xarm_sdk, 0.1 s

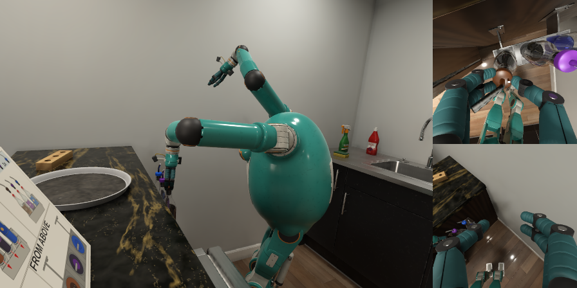R 439 -240 1391, 68 0 -73, -1 -100 -1, 50, tips 0 -34 146, 12 33 147, -12 33 147. L 453 233 937, 5 6 -100, 43 -90 -3, 22, tips 0 18 144, 12 -21 147, -12 -21 145. Base. Camera -57 1192 1373, 29 -93 -22, -95 -31 5
right.set_servo_cartesian([439.2, -239.6, 1391.1, -179.4, -42.9, -1.2])
right.set_gripper_position(338)
right.move_thumb(0.0, -34.1, 145.7)
right.move_index(11.5, 33.1, 146.8)
right.move_middle(-11.5, 33.1, 146.8)
left.set_servo_cartesian([453.3, 233.4, 936.9, -178.2, -4.2, 25.2])
left.set_gripper_position(148)
left.move_thumb(0.0, 17.9, 143.9)
left.move_index(11.5, -21.5, 146.7)
left.move_middle(-11.5, -20.7, 145.1)
base.move(0.0, 0.0, 0.0)

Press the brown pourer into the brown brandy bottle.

right.set_servo_cartesian([439.6, -239.7, 1390.3, -179.4, -42.9, -1.2])
right.set_gripper_position(341)
right.move_thumb(0.0, -34.4, 146.0)
right.move_index(11.5, 33.5, 146.9)
right.move_middle(-11.5, 33.5, 146.9)
left.set_servo_cartesian([453.7, 232.5, 935.8, -178.2, -4.2, 25.2])
left.set_gripper_position(58)
left.move_thumb(0.0, 15.0, 142.9)
left.move_index(11.5, -18.5, 146.2)
left.move_middle(-11.5, -19.2, 144.6)
